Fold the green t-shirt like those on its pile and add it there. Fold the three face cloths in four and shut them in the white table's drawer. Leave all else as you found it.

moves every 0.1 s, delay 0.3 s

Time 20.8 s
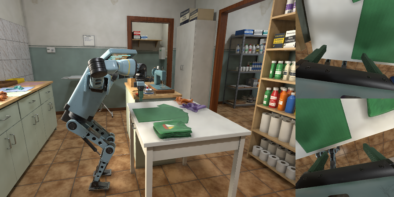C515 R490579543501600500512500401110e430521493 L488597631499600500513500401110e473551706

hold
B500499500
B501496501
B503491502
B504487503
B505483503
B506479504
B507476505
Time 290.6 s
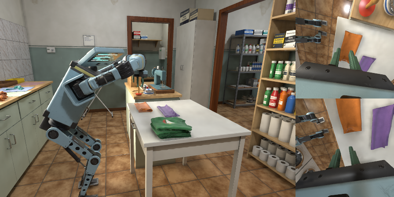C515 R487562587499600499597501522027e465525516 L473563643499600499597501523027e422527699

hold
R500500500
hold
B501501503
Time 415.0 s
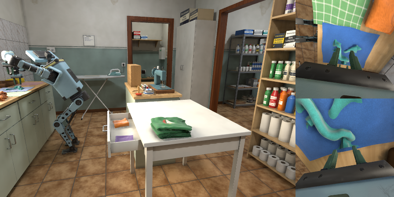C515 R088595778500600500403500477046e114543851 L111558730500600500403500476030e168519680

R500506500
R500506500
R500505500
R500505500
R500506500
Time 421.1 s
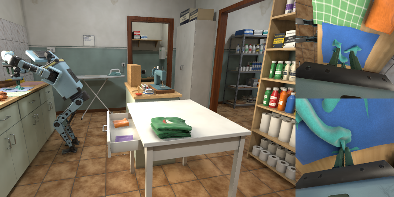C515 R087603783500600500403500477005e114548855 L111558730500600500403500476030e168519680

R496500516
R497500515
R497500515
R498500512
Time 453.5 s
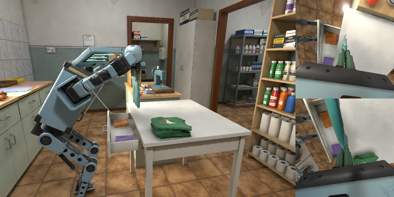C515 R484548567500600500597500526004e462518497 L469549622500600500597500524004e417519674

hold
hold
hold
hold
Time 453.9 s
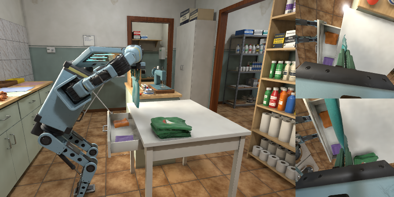C515 R484548567500600500597500526004e462518497 L469549622500600500597500524004e417519674

hold
hold
R500505500 L500505500
R500512500 L500512500
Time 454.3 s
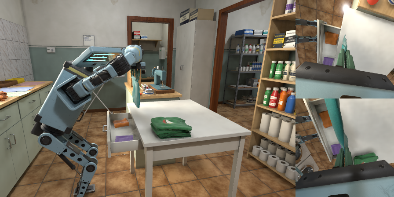C515 R484548567500600500597500526004e462518497 L469549622500600500597500524004e417519674

R501518500500501500500 L502518501
R501520500500502500500 L503521501500501500500
R502521500 L503521500
R502519501500501500500 L504519501
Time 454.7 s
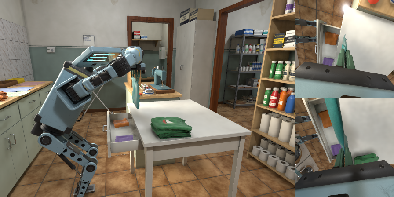C515 R484553567500600500597500525004e463520496 L469554622500600501597500524004e417521675

R502517501500502500500 L505517501499501500500
R503515501e501503498 L506516502
R506513502500501501500 L508513502500500501500
R509510503500500502500 L510510502500500502500
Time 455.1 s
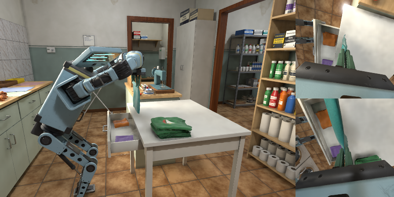C515 R485561567500600500597500523004e465525495 L471563623500600500597500523004e418526677

R514510503500500502500 L515509503500500502500
R519509504500500502500 L519508505499500502500
R521508505500500502500 L520508505499501502500
R520508505499500502500 L520508505500501502500
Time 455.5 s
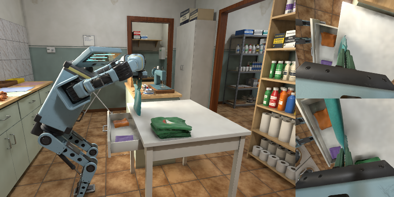C515 R489567568498600499597502523004e466527497 L476568624498600500597502523004e421529675

R518509505 L518509504500500501500
R517510504 L517511504
R517511504 L516511504
R516512504 L516512504
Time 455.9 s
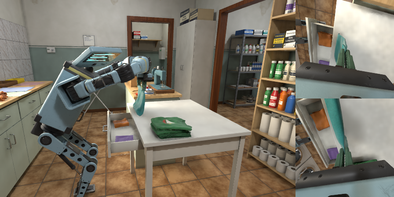C515 R498571570495600498597506523004e468530503 L484572626495600499597505523004e425532671

R515513504e502505509 L516513503
R515513504e501505508 L515513503
R514514504e501506508 L514514503
R513515503501500499500 L513515504500500499500
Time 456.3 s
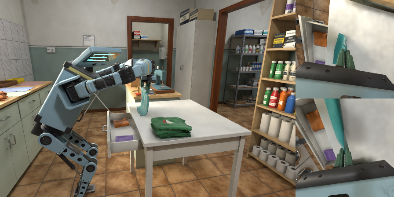C515 R505576572495600499597505523004e470533507 L491577627495600499597505523004e429535668

R513515503 L513515504
R513515503 L513515503501500499500
R513516503500501499500 L513515503
R513515503500501498500 L513515503500500498500
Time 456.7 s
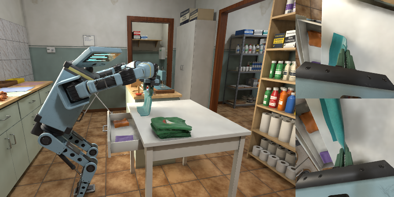C515 R511582573496600499597504523004e471537510 L497584629496600498597505523004e431539665

R513515504500500498500 L513516503
R513515504501500498500 L513515503501500498500
R513516503501500498500 L513516503501500498500
R513516503 L513516503
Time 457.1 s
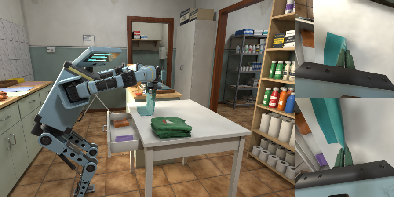C515 R517590575498600499597502522004e471541514 L504591630498600499597502523004e434542661

R512516503500500499500 L513515503500501499500
R512515503 L512515503
R509512503 L510512502500500499500
R506509502 L507509501
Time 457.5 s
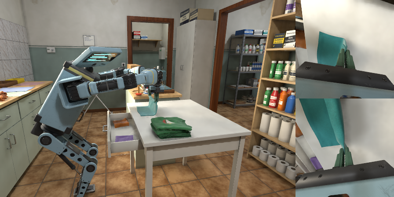C515 R522596576499600500597501523004e472545518 L509598631499600500597501523004e436546657

R504504501
R501501500 L501501501
hold
hold
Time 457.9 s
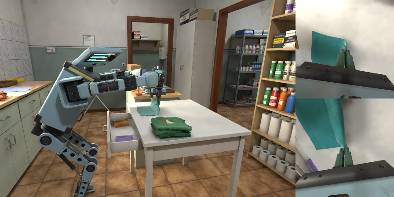C515 R525600577500600500597500523004e472548522 L512602632500600500597500523004e438549654

hold
R496500499500501501500 L496500499500500502500
R492501498499501503500 L492501499500501504500
R487502497499501505500 L489502498499501505500
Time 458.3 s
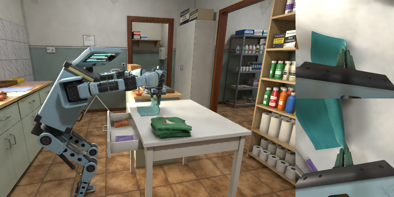C515 R525600577500600500597500523004e472548521 L512602632500600500597500523004e438549654

R484504497499501507500e501498497 L486503497498501507500
R483505496498501508500e500500497 L484504497498501508500
R483504496498501508500e501503498 L484505497498501508500
R482506496498501509500 L483507497498501509500
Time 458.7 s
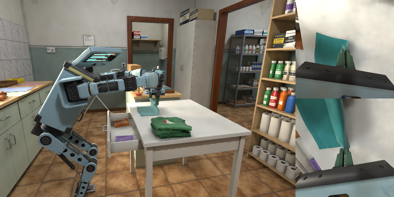C515 R520601576493600499597507521004e472548519 L507602631492600498597508522004e437549655

R483506496498500510500 L483507496498501510500
R483507496498500511500 L484507496498500510500
R484508496498500510500 L484507496498500510500
R484509496497500510500 L484509496498500511500
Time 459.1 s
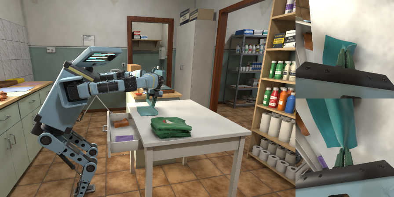C515 R512604574480598496596521520004e472550518 L500605630479598496596521520004e437551655

R485509496497500511500 L484510496498500511505
R485509497498500511500 L485510496498500511500
R486510497498500510500 L486510497498500511500
R487511497498500510500 L487510497498500510500
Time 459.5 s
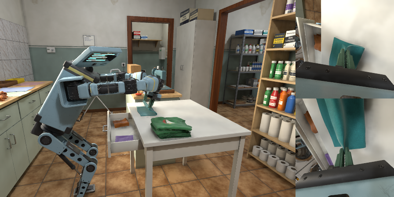C515 R505608572464593492591536519004e473554520 L493609628464593493591537519004e438555654

R488511497498500509500 L488511497498500508500
R490509498498500506500 L491510498499500506500
R494507498499500503500 L494507499499500504500
L497504499
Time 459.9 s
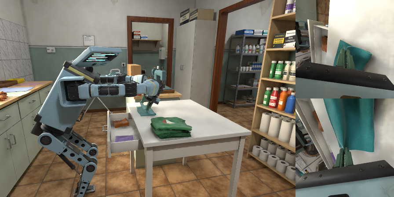C515 R499612571451587490585550518004e472559521 L487613627451587490585550518004e439560651

R499501499500500501500
R500500500
hold
hold
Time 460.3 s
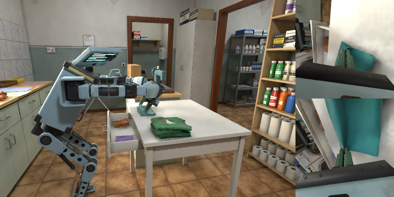C515 R498614570448585489583553517004e472561521 L485615626448585489583553517004e439562650

hold
R499500500500500500526 L499500500500500500526
R498500501
R498499500 L499499500
R498499500 L498499500
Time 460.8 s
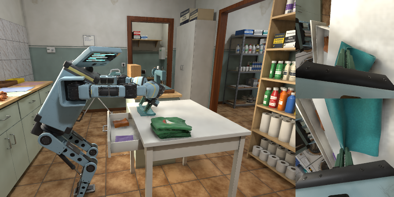C515 R498614570448585489583553517007e472561521 L485615626448585489583553517004e439561651

R498499500 L498499500
R498499500 L499499499
R499499499e501495499 L499498499
R499498499 L499498500
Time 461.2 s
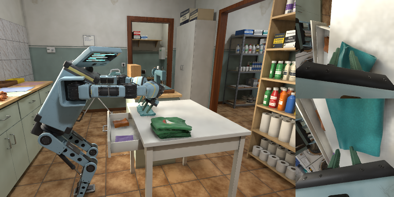C515 R497614570448585489583553517030e473561520 L485615626448585489583553518030e439561652

R499498500 L499498500
R499498500 L499498500
hold
R500499500
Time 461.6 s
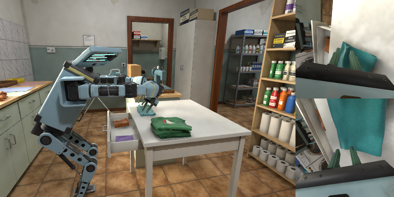C515 R496613570448585489583553517030e473559520 L484614626448585489583553517030e438561653

hold
hold
R501496500500500498500 L501496500500500497500
R502491500500500495500 L501490500501500495500e496488512
R502485501501499492500 L501484500502500493500
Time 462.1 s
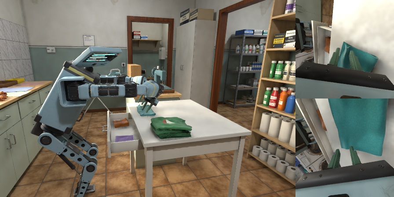C515 R496613570448585489583553517030e473559519 L484614626448585489583553517030e438561653

R503481501502499490500 L503481500502500490500
R505479501503500489500 L504479501502500488500
R506479501503500488500 L505479502502500487500
R506480501503500487500 L506479502503500487500
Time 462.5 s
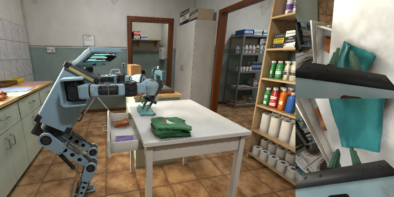C515 R497608571456589490587545519030e473554515 L485609626456589491587545518030e436555660

R506480502503500487500 L506480501503500488500
R505484501502500490500e497483490 L505484501502500490500
R504488501501500493500e498488495 L504488501501500493500
R503494501501500497500e499496497 L503494501501500496500
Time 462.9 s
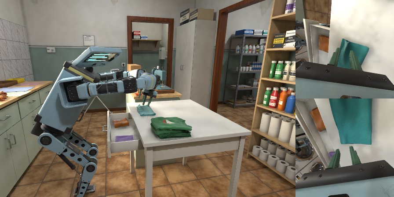C515 R500599571474596494594526520030e473547509 L487600627474596495594526520030e432547666

Re500499500
R500500500500500500500
hold
R500500500
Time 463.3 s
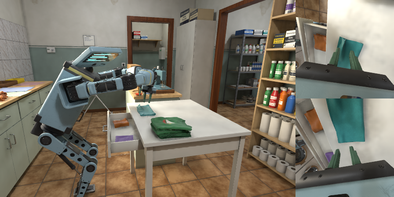C515 R501594572483598496596518520030e472544507 L489595627484599497597517520030e431545668

hold
L500500500
hold
hold
hold
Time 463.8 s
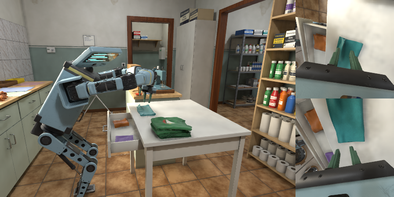C515 R501594571483598496596518520030e472543507 L489595627483599497596517520030e431545668

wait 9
L500503500500499499495
L500506500
L499510500500500498495
L499513499501500497500
L499513499501499496495
L500513499500499496500
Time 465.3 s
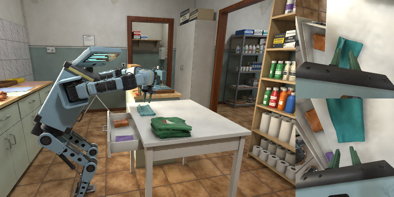C515 R501594571483598496596518520030e472544507 L489598627485599497597515521022e431546669

L500513499500499497495
L499513499501499497500
L499513499501500496497
L499513499501500496500
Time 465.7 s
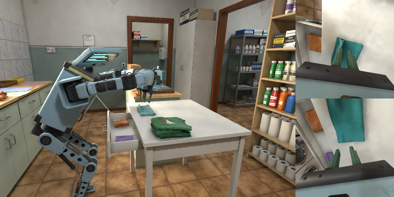C515 R501594571483598496596518520030e472544507 L488604627490600497597510522012e430549672

L500511500
L500508500500499498500
hold
L500501500500500500500
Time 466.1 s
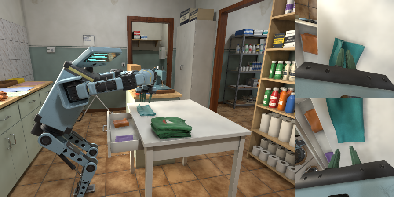C515 R501594571483598496596518520030e472544507 L488609626495600499597505522008e429551674

L500500500500500500503
L500500500500500500503
L500500500500500500497
L500500500500500500497
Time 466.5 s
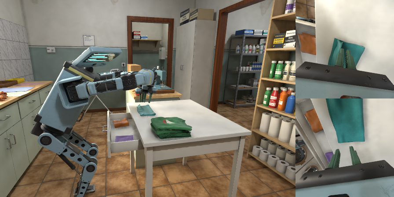C515 R501594571483598496596518520030e472544507 L488610626497600499597503523009e428551674

hold
hold
hold
hold
L499502500500500499500
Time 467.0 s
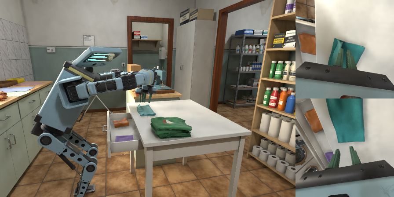C515 R501594571483598496596518520030e472544507 L488610626497600499597503523005e428551674

L498504499501500498500
L498507499501500497500
L498509499501501495504e497500505
L496509500502501495504e496499506
L496508500502500495500e496501506
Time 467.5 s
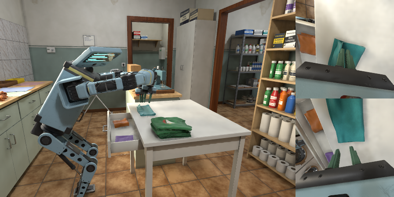C515 R501594571483598496596518520030e472544507 L487612626499600500597501523005e428552675

L495509498e497501504
L494510498e498504503
L493508498e498503503
L492508499500500500503
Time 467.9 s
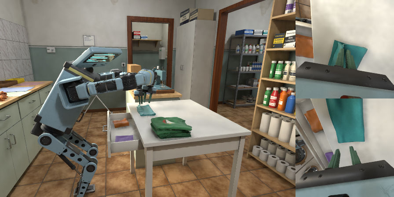C515 R501594571483598496596518520030e472543507 L486616626506600502597494522008e426552678

L492504499500500500503
L490504498500500500497
L490502497
L490501497500500500497
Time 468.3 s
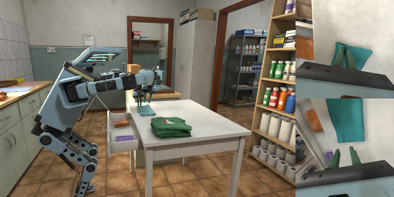C515 R501594571483598496596518520030e472543507 L483619625506600502597493522011e425553679

L490499498
L491498499500500500506
L493494499
L494491499
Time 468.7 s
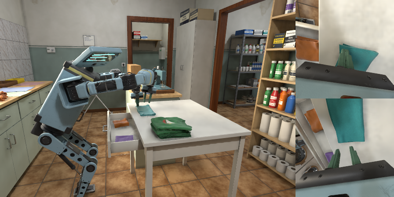C515 R501594571483598496596518520030e472543507 L478620624507600502597493522000e424553681

L496489500
L496489500
L496490500
L497491501
